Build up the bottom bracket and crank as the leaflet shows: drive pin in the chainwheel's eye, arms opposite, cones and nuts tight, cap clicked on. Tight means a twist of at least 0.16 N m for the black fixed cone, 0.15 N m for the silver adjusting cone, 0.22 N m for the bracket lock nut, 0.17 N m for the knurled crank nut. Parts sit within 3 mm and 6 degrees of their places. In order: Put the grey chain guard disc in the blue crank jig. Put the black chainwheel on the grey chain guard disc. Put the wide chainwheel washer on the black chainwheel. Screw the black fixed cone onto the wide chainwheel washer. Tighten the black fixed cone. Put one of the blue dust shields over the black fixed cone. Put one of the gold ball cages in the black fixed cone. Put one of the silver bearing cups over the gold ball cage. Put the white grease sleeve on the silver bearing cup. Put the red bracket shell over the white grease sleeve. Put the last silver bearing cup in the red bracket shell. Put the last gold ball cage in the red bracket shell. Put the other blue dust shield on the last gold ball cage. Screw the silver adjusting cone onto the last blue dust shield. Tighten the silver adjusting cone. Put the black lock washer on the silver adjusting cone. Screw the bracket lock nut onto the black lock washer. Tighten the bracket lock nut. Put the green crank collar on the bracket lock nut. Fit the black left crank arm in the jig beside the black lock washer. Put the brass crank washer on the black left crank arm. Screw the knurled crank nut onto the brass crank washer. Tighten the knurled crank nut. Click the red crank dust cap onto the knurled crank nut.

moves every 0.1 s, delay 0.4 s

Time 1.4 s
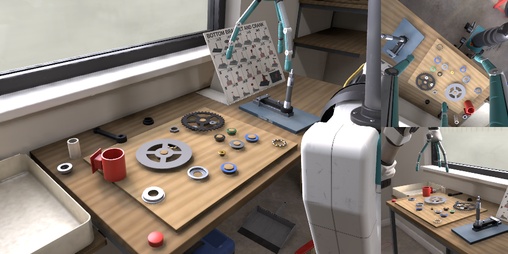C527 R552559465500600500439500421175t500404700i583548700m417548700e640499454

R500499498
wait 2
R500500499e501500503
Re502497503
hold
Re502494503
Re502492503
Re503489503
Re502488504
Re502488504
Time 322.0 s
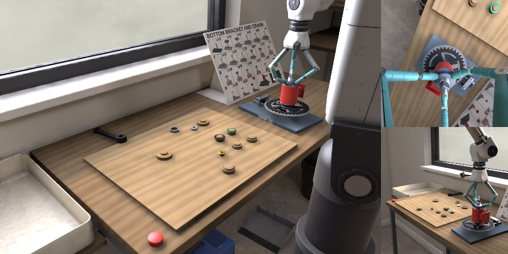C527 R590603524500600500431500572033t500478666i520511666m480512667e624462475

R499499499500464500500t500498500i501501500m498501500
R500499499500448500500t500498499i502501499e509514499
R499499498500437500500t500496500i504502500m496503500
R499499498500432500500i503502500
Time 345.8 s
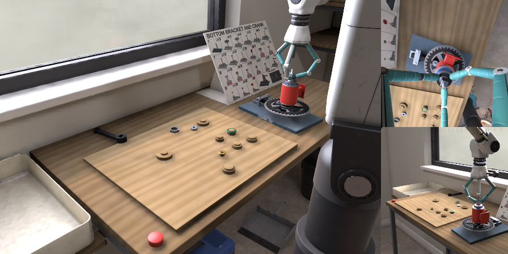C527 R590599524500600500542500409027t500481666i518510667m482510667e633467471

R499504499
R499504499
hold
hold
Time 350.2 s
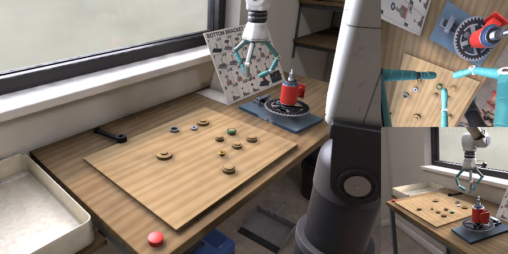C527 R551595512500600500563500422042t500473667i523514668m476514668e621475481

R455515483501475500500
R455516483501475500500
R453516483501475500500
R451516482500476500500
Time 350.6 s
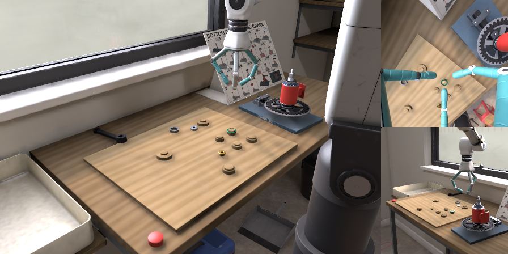C527 R537601507500600499582500443042t500473667i523514668m476514668e612485486

R449517481500476500500
R445520479500476501500
R442523478501476501500e449537499
R444526479501480501500e448533497
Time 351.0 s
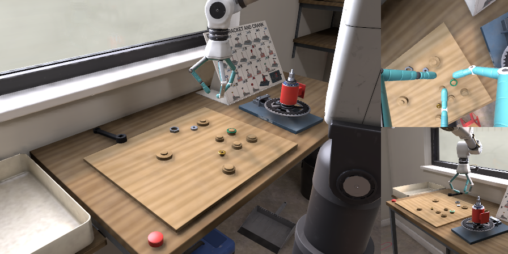C527 R521607502500600500595500469042t500473667i523514668m476514668e601497489

R450528482501484500500e451531494
R465528487501490500500
R480526491
R493518495
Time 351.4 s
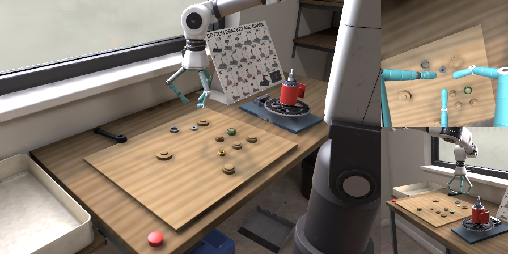C527 R503614497500600499600500496042t500473667i523514668m476514668e587510490

hold
hold
hold
hold
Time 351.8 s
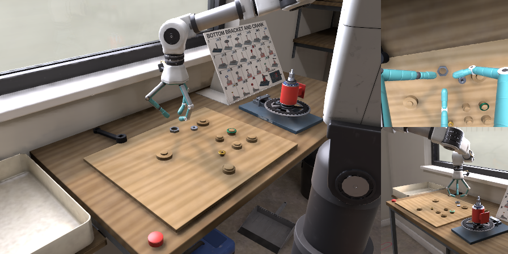C527 R490623492501600500599499511042t500473667i523514668m476514668e573519489

hold
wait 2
R502498499
hold
hold
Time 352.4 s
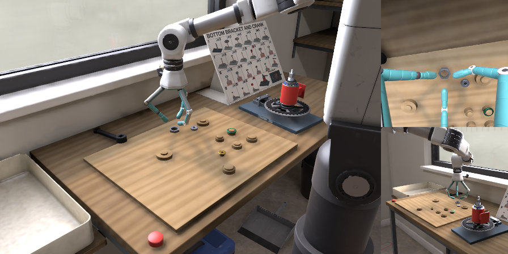C527 R489626492500600500599500511042t500473667i523514668m476514668e572520488

hold
R499505499
R498512500
R498517500
R499516501
R500515500
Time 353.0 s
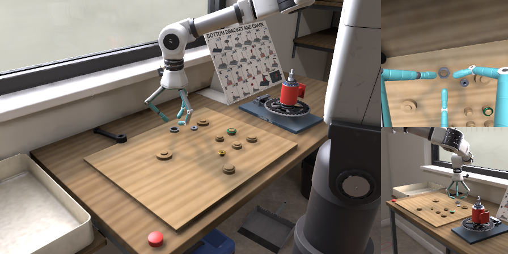C527 R489626492500600500599500511042t500473667i523514668m476514668e572520488

R501513499
R501509499
R500504499
R500500499
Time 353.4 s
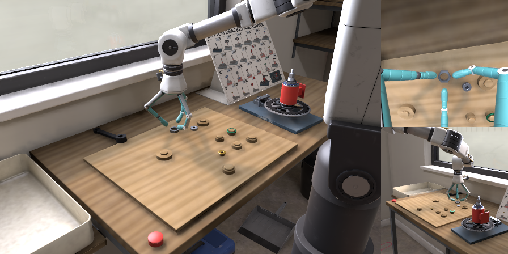C527 R489630493500600500599500511042t500473667i523514668m476514668e571522487

hold
hold
Rt500504501i496497500m505497500
hold
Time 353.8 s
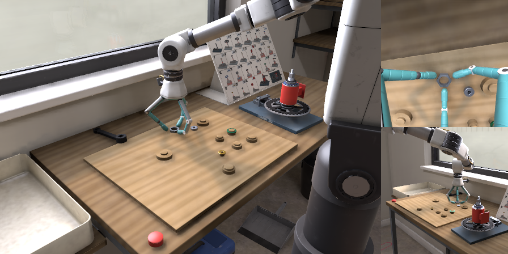C527 R489634493500600500599500511042t500473667i523514668m476514668e570524487

Rt500505500i496497500m505497500
Rt500505500i496497500m505497500
Rt500505500i496497500m505497500
Rt500500499i495498500m500500499
Rt500503498i496498498m504498498
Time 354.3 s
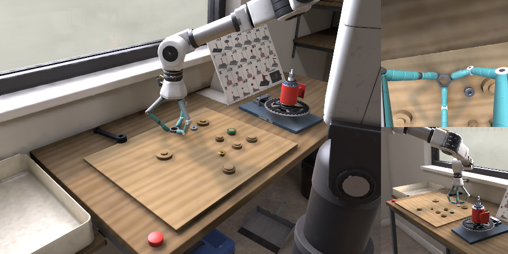C527 R489634493500600500599500511033t500477668i520511668m481511668e570524487

Rt500509495i491495494m510494494
Rt500511494i490494493m512493493
Rt500509495
Rm511493494
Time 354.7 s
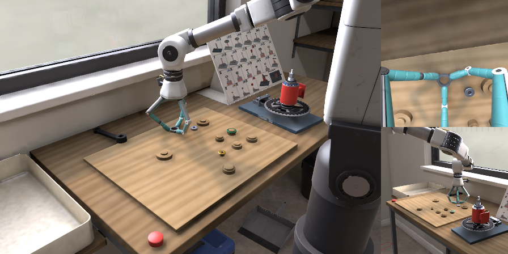C527 R489634493500600500599500511028t500479668i517510668m482510668e570524487

hold
hold
R500491499
R501482499
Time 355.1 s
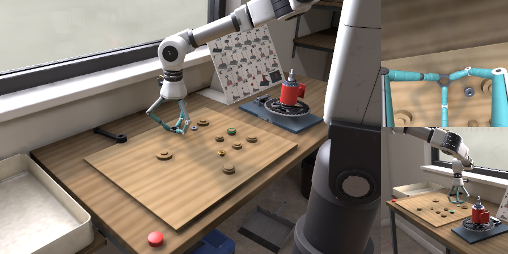C527 R489634493500600500599500511025t500481666i516509667m484510667e570524487

R503470500
R509463501
R522459505500497500500
R535458510500492500500
R547459514500487500500
R554460516499483500500
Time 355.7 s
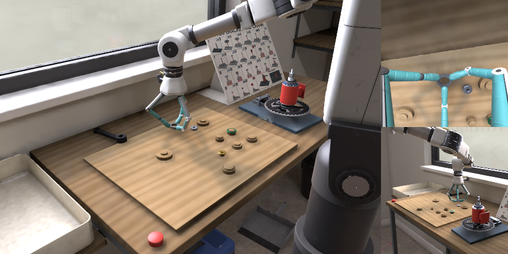C527 R489630493500600500599500511025t500481666i516509667m484510667e571522488

R557462517499480500500
R559464517499477499500
R558466516500476499500i489494494m512493494
R556468516500475499500t500508497
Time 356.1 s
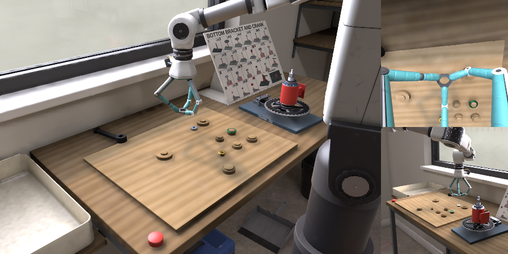C527 R496619495500600501599500516025t500481666i516509667m484510667e582513490

R553469515500475500500t500509496i488493493m513492493
R551468515499475500500t500508497i489494494m512492494
R550467515499476500500t500510496i488493493m513492493
R550467515500476500500t500511495i486492492m515491492
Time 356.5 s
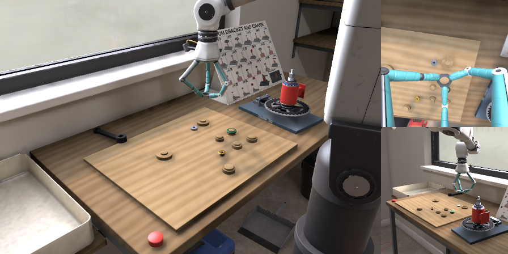C527 R517605502500600500591500542025t500481666i516509667m484510667e599499490

R551470515500476500500t500512494i485492491m515491491e535466480
R553474516500475500500t500510495i487493492m514491492e532468479
R557481517500475499500t500511494i485492491m515490491e529473479
R561488519500475499500e528475478
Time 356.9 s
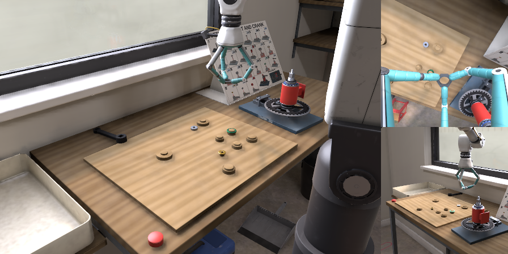C527 R534595507500600500575500566025t500481667i516509667m484510667e613484486

R565494520500476500500e527480478
R567498520500477500500
R566500519500480500500
R561501518500483500500
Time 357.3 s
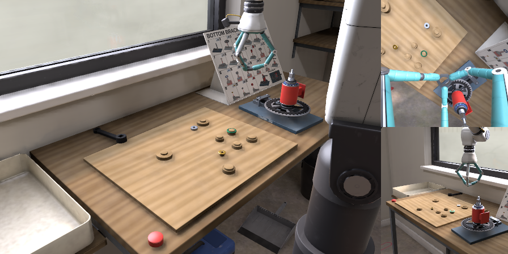C527 R549587512500600500557500582025t500481666i516509667m484510667e624472478

R550501515500487500500t500509496i488493493m513492492
R537500511500491499500t500507497i490494494m511493494
R522500506
hold
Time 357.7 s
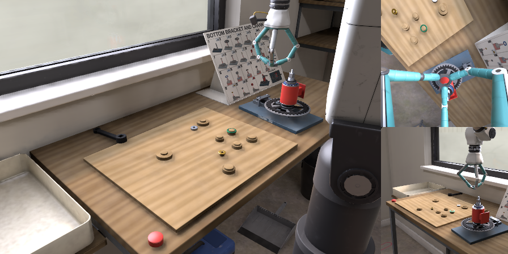C527 R573586519500600500531500595025t500482666i516509667m484510667e633466471

R502499500501499500500
hold
R500498498
hold
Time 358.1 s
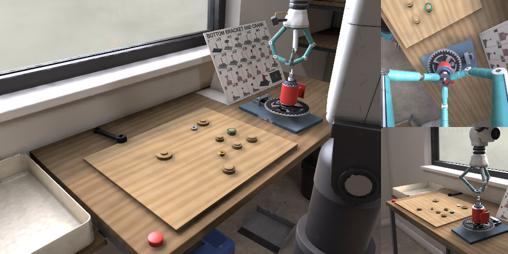C527 R588586523500600499519500598025t500481667i516509667m484510667e637464466

R502501499
R505507501
R506515502
R505522501
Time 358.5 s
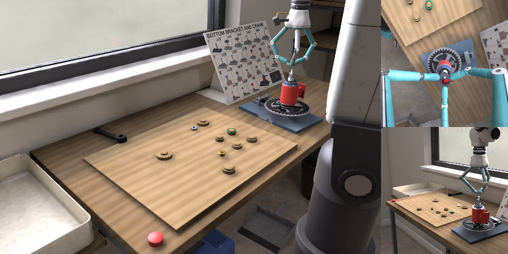C527 R588587524500600500518500598025t500481667i516509667m484510667e637464466

R502525500
R500523499
R500517499500504500500
R500509498500512500500
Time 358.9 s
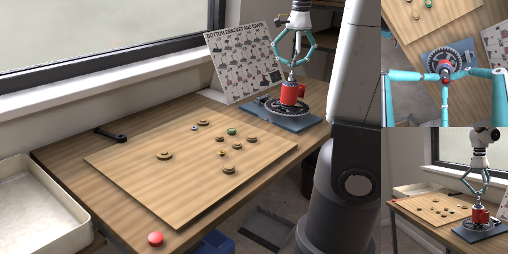C527 R590589524500600500518500598025t500481667i516509667m484510667e637464466

R500504498500519500500e497507504
R500501498500523500500
R499501498500525500500
R499501498500525500500
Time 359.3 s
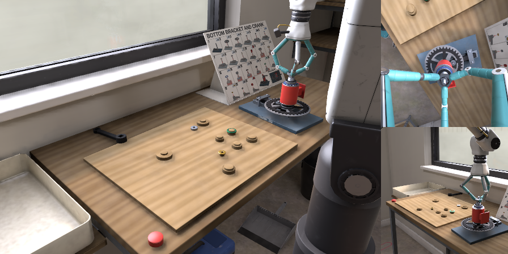C527 R590597524500600500519500598025t500481667i516509667m484510667e635468469

R499501498500525500500
R499500498500525500500
R500500498500525500500
R500501498501525500500
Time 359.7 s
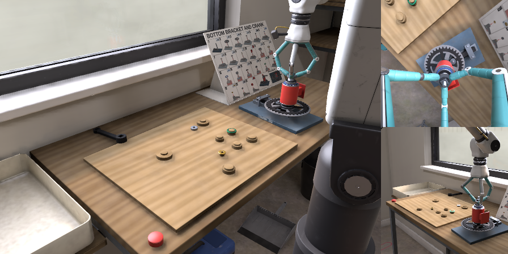C527 R591598524500600500538500593025t500481667i516509667m484510667e635468470

R500501498501524500500
R500501498500524500500
R500501498500525500500i488494493m511492493
R500501498500525500500t500509496i487493492m513491492
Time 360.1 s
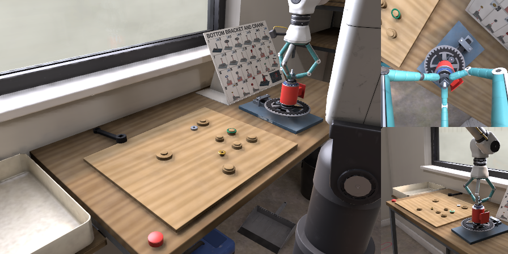C527 R590599524500600500565500576025t500481667i516509667m484510667e633467470

R500500498500521500500t500511495i485492491m514491491
Rm515491491
hold
hold
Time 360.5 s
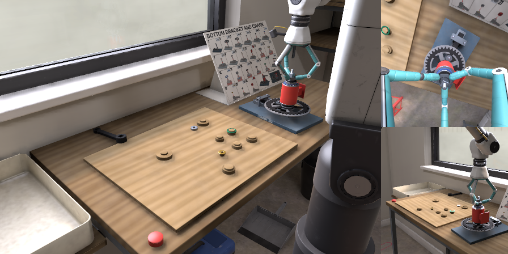C527 R590600524500600500584500555025t500481667i517509667m484510667e632466471

hold
R499498498500507500500
R499497499500516500500e499504502
R499497499500535500500
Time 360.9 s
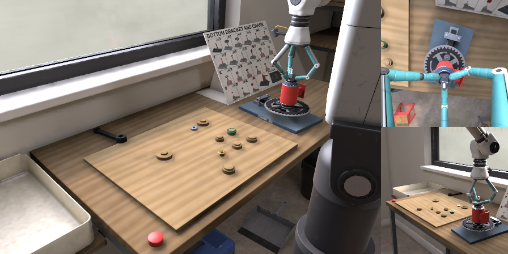C527 R590600524500600500592500539025t500481667i516509666m484509666e631465472

R499497499501552500500
R499497499501565500500
R499497499501570500500
R499497499500572500500e490495505
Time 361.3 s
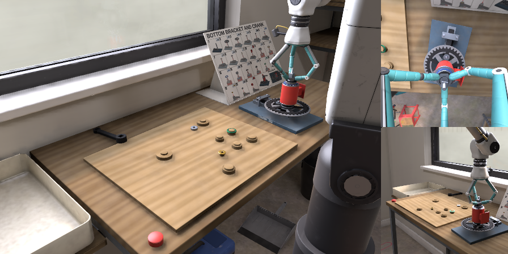C527 R590600524500600499596500529025t500481667i516509666m484509667e631465472

R500497499500573500500
R500497499500573500500
R500497499500573500500
R500497499500572500500
